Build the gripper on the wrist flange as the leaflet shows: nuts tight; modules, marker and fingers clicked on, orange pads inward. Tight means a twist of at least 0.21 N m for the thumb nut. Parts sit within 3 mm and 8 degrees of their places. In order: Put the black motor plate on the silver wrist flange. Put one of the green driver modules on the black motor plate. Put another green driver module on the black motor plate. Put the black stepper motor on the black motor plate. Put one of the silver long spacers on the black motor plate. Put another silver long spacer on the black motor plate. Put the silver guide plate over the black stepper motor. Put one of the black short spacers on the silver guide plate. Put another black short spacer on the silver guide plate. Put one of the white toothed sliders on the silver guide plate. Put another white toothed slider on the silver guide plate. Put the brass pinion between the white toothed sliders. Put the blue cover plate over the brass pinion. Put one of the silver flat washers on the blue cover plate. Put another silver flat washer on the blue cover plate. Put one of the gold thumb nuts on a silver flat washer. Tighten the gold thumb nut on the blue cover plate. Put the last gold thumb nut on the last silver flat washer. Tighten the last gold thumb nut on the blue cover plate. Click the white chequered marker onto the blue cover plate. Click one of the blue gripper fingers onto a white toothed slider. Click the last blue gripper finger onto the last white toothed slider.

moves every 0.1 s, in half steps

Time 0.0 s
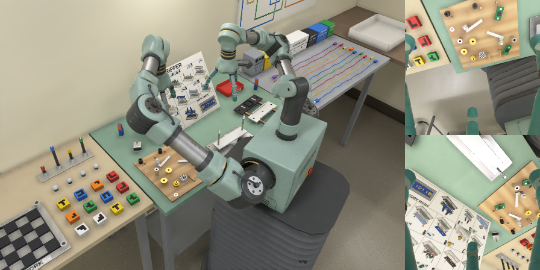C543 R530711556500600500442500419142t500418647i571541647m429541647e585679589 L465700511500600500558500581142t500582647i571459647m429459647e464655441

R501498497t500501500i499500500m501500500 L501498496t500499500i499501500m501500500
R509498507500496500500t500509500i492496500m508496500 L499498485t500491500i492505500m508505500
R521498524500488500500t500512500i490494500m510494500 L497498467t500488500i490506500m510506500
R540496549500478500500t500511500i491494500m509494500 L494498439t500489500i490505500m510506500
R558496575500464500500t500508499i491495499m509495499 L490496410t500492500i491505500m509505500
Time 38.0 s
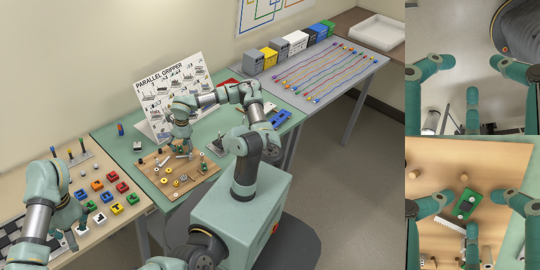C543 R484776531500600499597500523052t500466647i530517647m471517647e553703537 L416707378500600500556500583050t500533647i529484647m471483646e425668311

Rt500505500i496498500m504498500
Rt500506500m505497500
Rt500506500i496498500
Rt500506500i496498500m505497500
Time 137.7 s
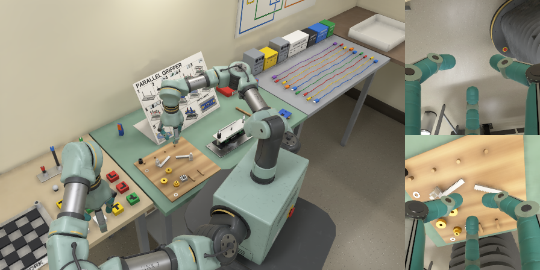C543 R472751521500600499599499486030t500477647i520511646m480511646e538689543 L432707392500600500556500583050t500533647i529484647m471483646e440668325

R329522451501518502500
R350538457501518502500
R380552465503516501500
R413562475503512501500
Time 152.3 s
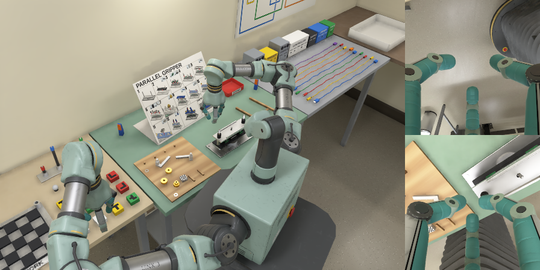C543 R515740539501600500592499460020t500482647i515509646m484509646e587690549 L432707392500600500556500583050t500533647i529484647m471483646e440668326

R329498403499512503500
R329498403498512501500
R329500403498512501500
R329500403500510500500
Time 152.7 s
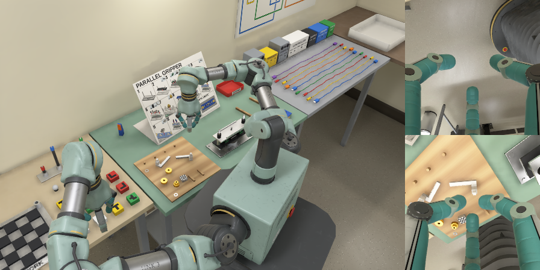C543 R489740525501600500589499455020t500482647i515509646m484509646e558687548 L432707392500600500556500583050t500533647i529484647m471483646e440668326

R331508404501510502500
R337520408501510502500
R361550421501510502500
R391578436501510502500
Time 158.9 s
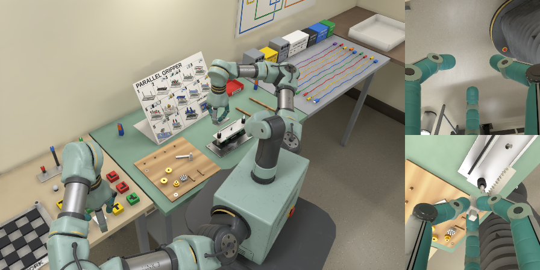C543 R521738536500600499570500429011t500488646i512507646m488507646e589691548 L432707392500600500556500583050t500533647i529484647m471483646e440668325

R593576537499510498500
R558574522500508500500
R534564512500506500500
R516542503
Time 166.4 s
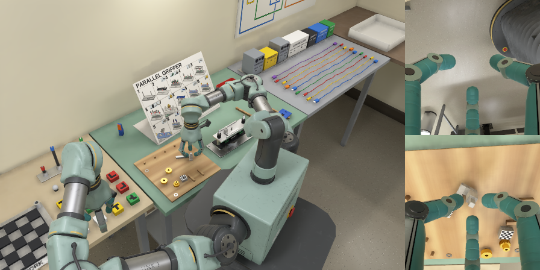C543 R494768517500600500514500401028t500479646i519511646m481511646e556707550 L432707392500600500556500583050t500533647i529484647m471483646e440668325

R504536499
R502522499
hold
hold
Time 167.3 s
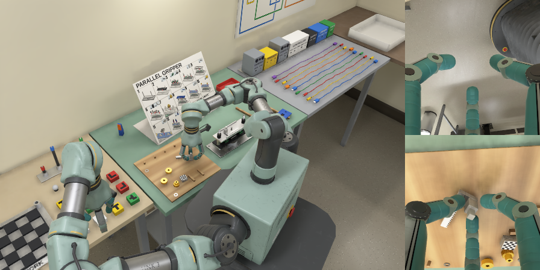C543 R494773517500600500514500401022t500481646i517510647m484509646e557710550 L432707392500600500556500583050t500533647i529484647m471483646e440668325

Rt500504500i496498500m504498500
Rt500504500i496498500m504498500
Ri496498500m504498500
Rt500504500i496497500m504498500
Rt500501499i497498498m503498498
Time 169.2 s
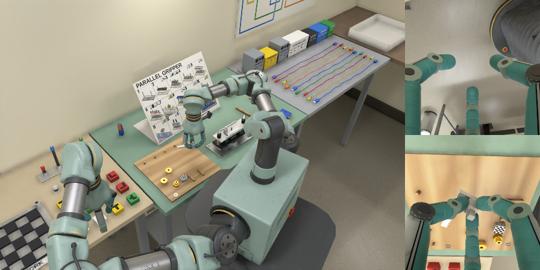C543 R497757521500600500524500403012t500486646i512507646m488507646e560701550 L432707392500600500556500583050t500533647i529484647m471483646e440668325

R597418621500462500500
R614448638500460500500
R629474641500460500500
R639488634500460500500
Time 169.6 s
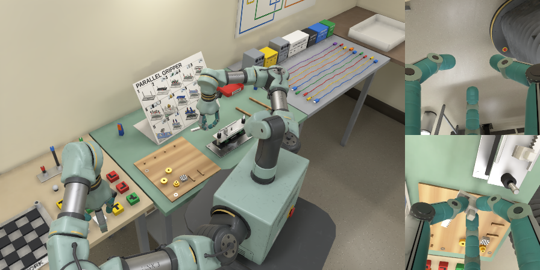C543 R513749541499600499542500409012t500486646i512507646m488507646e581696550 L432707392500600500556500583050t500533647i529484647m471483646e440668325

R651494606500462500500
R656498577500464500500
R650502541502468499500
R632508516502472499500
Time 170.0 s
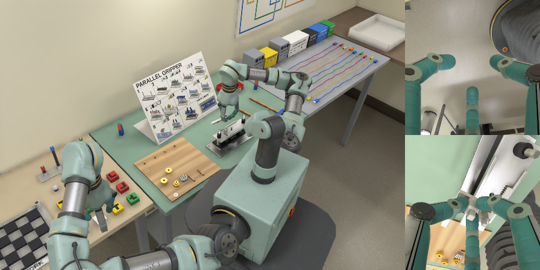C543 R536749554499600499558500418012t500486646i512507646m488507646e603699546 L432707393500600500556500583050t500533647i529484647m471483646e440668325

R602516501502478499500
R573522496499484498500
R541518496499490498500
R520512497499494498500
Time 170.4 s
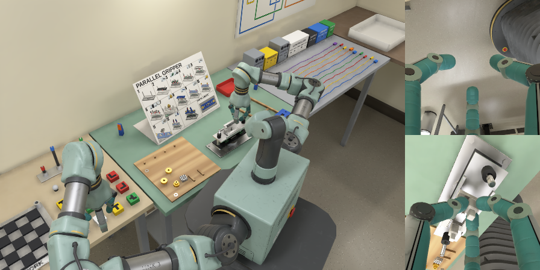C543 R547752554500600499565500424012t500486646i512507646m488507646e615703540 L432707392500600500556500583050t500533647i529484647m471483646e440668326

hold
hold
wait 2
R503498497
R503502497501500502500
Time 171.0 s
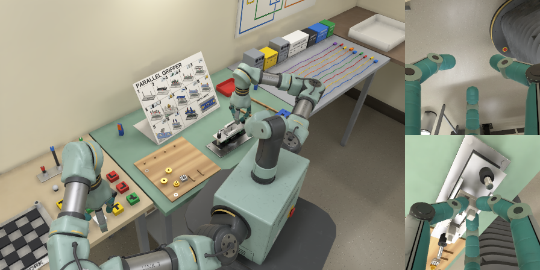C543 R547752554500600499565499424012t500486646i512507646m488507646e616703540 L432707393500600500556500583050t500533647i529484647m471483646e440668326

R503506497499498503500
R503510497
R503512497
R501514497
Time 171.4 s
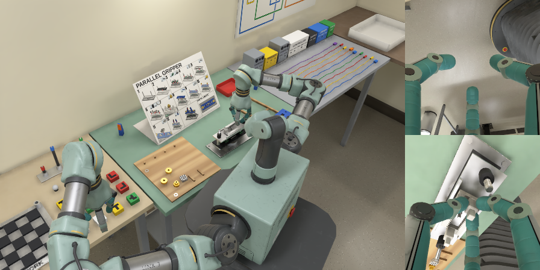C543 R548754554499600498566499425012t500486646i512507646m488507646e617704540 L432707393500600500556500583050t500533647i529484647m471483646e440668326

R501512497
R501508497
R501504497
hold
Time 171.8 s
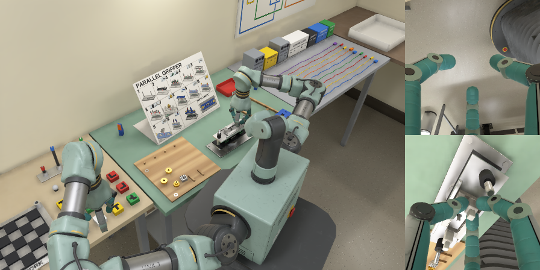C543 R548756554499600498566499425012t500486646i512507646m488507646e617704540 L432707393500600500556500583050t500533647i529484647m471483646e440668326

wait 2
R500498500
R498496501
hold
R498496501
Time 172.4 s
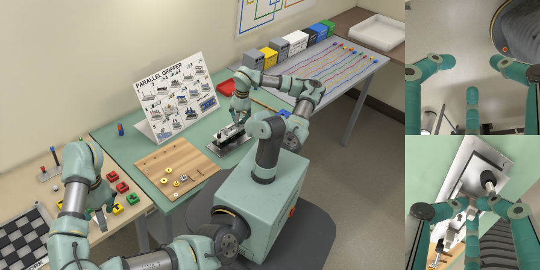C543 R547756554499600498566499425012t500486646i512507646m488507646e617704540 L432707393500600500556500583050t500533647i529484647m471483646e440668326

hold
hold
hold
Rt500507497i491496496m510494495
Rt500502499i497499499m503498499
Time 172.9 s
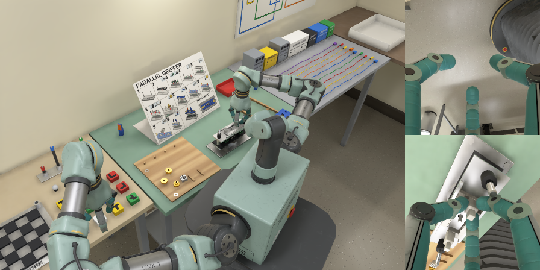C543 R547756554499600498566499425012t500486646i512507646m488507646e616704540 L432707392500600500556500583050t500533647i529484647m471483646e440668326

Rt500499500i501500500m499500500
Rt500498500i502501500m498501500
Rt500497500i503501500m497502500
Rt500497500i503502500
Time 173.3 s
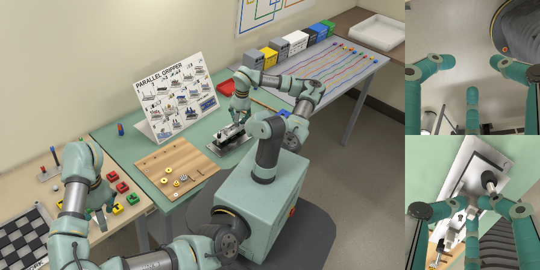C543 R547756554499600498566499425018t500483646i515508646m485508646e616704540 L432707393500600500556500583050t500533647i529484647m471483646e440668326

Rm497502500
Rt500498500i502502500
Rt500498500i502501500
Rm499501500
R501494497m499501500
R501478497t500499500
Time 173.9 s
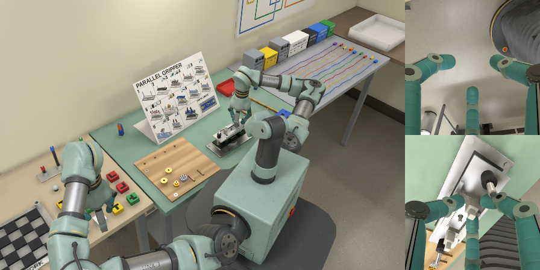C543 R547756554499600498566499425025t500480646i518510646m482510646e616704540 L432707393500600500556500583050t500533647i529484647m471483646e440668326

R498456494500502500500
R485436480500506500500
R463426460500510500500
R432436426502516499500
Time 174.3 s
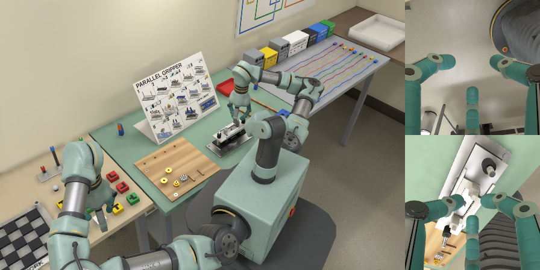C543 R546749552499600498564500423026t500479646i518510646m482510646e615702541 L432707393500600500556500583050t500533647i529484647m471483646e440668326

R406456399502520499500e409456538
R388476378502524499500
R378488369500524500500
R376494363500526500500
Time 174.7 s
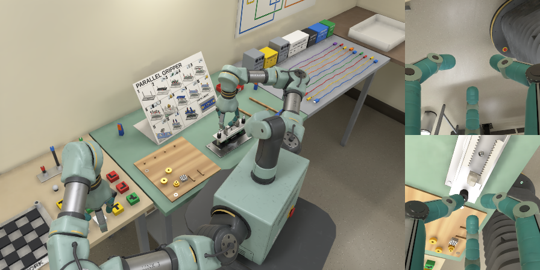C543 R528744534499600500554500416026t500479646i518510646m482510646e600696546 L432707392500600500556500583050t500533647i529484647m471483646e440668326

R376496361498526501500
R375498359498526501500
R373498360498526501500
R373500360498526501500
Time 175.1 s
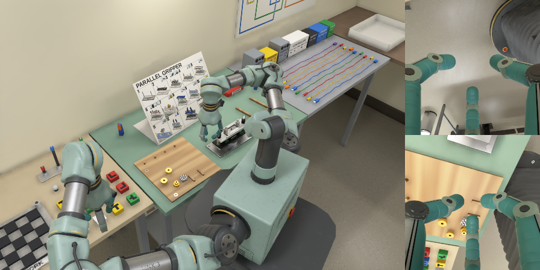C543 R510743514500600500543501410026t500479646i518510646m482510646e573692550 L432707392500600500556500583050t500533647i529484647m471483646e440668326

R373504360498528501500
R374512362498528501500
R377524365500528500500
R390542377500526500500
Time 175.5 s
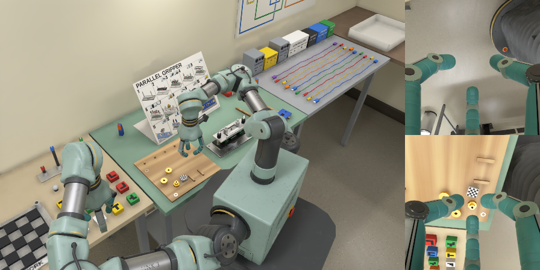C543 R493745496500600500531500405026t500479646i518510646m482510646e542692545 L432707392500600500556500583050t500533647i529484647m471483646e440668326

R406562395500522500500
R433578424498518501500
R460586452498514501500
R481580477
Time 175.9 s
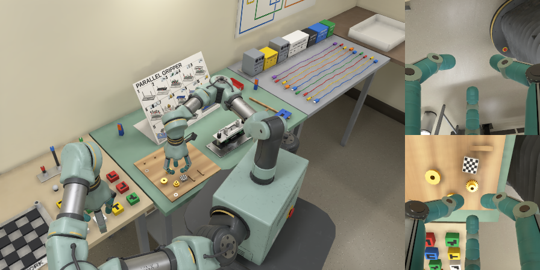C543 R480757481501600500520500402026t500479646i518510646m482510646e524699537 L431707392500600500556500583050t500533647i529484647m471483646e440668325

R495566491
R501544497
R502522499501500502500
hold
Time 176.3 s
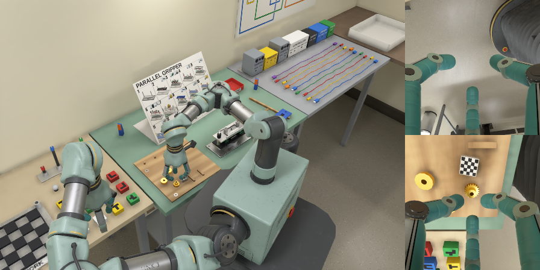C543 R480764481501600500519500402026t500479646i518510646m482510646e522706536 L432707392500600500556500583050t500533647i529484647m471483646e440668325

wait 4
R504498501
R505498502
hold
hold
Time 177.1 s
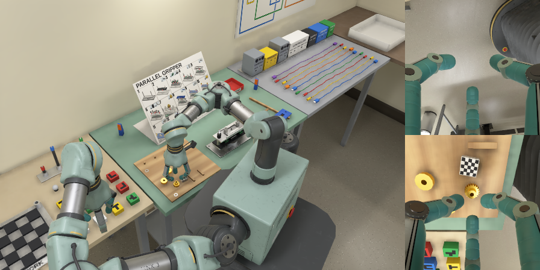C543 R480764481500600500519500402026t500479646i518510646m482510646e522706537 L432707392500600500556500583050t500533647i529484647m471483646e440668325

hold
hold
R503512501
R503528501
R503542501
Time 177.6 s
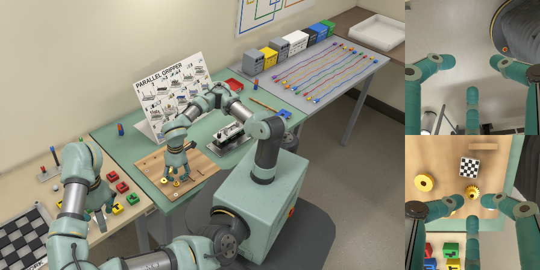C543 R480766481500600500519500402026t500479646i518510646m482510646e523707537 L432707392500600500556500583050t500533647i529484647m471483646e440668325

R503548501
R503544501
R503536501
R502524499
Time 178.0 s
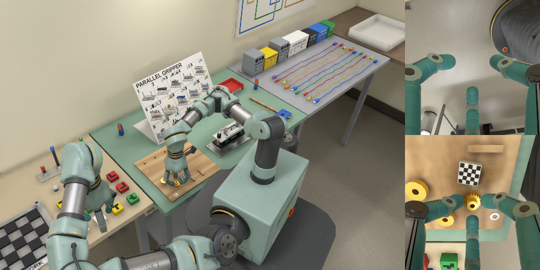C543 R480772481500600500519500402026t500479646i518510646m482510646e523711537 L432707392500600500556500583050t500533647i529484647m471483646e440668325

R502512499
hold
hold
hold
Rt500503500i497498500m503498500
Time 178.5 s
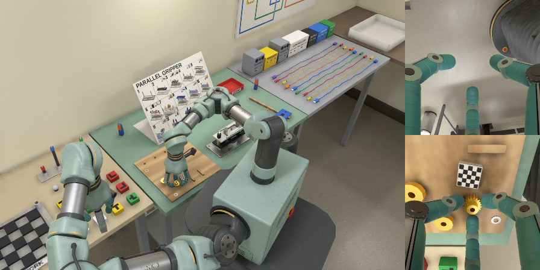C543 R480774481500600500519500402026t500479646i518510646m482510646e523712536 L432707392500600500556500583050t500533647i529484647m471483646e440668325

Ri496498500m504498500
Rt500503501
Rt500503501i496498500m504498500
Rt500504500i496498500m504498500
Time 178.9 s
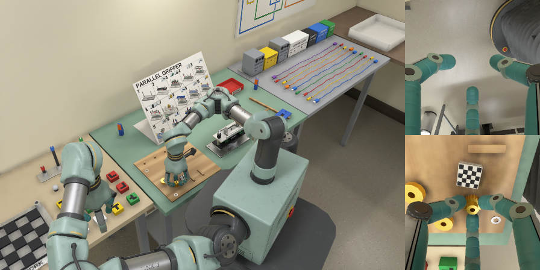C543 R480774481500600500519500402018t500483647i514508646m486508646e523713536 L432707392500600500556500583050t500533647i529484647m471483646e440668325

Rt500505500i496498500m504498500
Rt500505500i496498500m504497500
Rt500501500i495497500m505497500
Rt500502499i497499499m503498499
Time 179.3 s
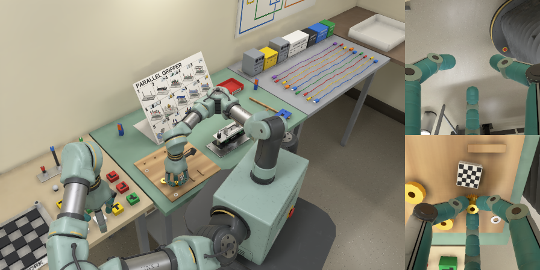C543 R480774481500600500519500402012t500486647i512507647m488507648e523712536 L432707392500600500556500583050t500533647i529484647m471483646e440668325

Rt500505497i493496496m507496496
Rt500509495i489494493m511494493
Rt500510495i489494493m511494493
Rt500509496
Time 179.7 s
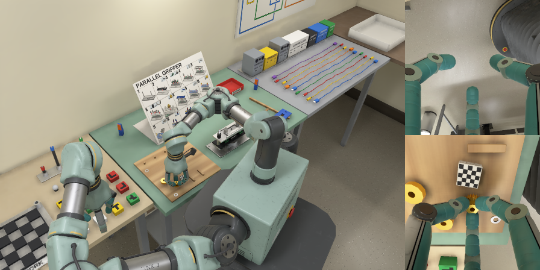C543 R480774481500600500519500402010t500487646i511506647m489506647e523712536 L432707392500600500556500583050t500533647i529484647m471483646e440668325

hold
hold
R503476501
R505452502500504500500
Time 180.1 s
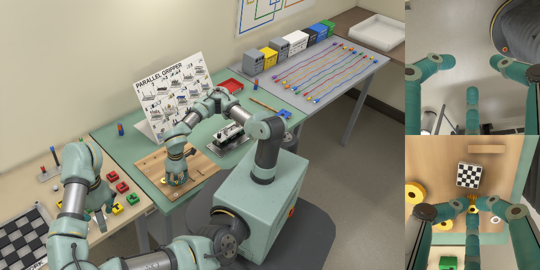C543 R480773481500600500519500402010t500487646i511506646m489507646e523712536 L432707392500600500556500583050t500533647i529484647m471483646e440668326

R509412507498516501500
R518384515499534503500
R538364538499552503500
R562358563501564502500
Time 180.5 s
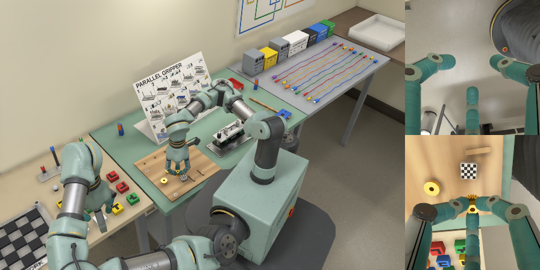C543 R482757484499600500503500400010t500487646i511506646m489507646e525704538 L431707392500600500556500583050t500533647i529484647m471483646e440668325

R590372594498572501500
R609396614498576501500
R625428630498578501500
R633452638498578501500
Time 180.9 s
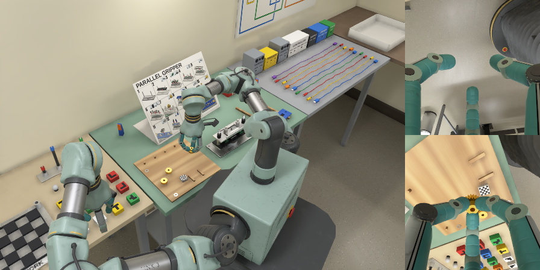C543 R497742501498600499464499407010t500487646i511506646m489507646e546696547 L432707392500600500556500583050t500533647i529484647m471483646e440668325

R636472641498578501500
R638484643497576499500e711502510
R638494643499576498500
R638500643499576498500
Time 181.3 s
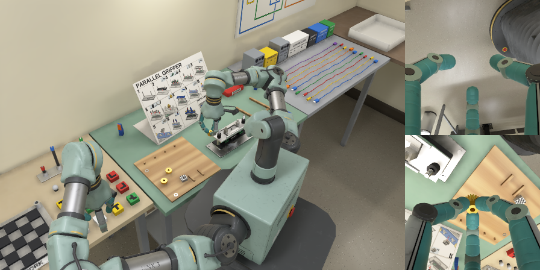C543 R517740523498600499431498428010t500487646i511506646m489507646e578696551 L432707392500600500556500583050t500533647i529484647m471483646e440668325

R632512636500574500500
R623522629500570500500
R605538608500562500500
R585552587500554500500
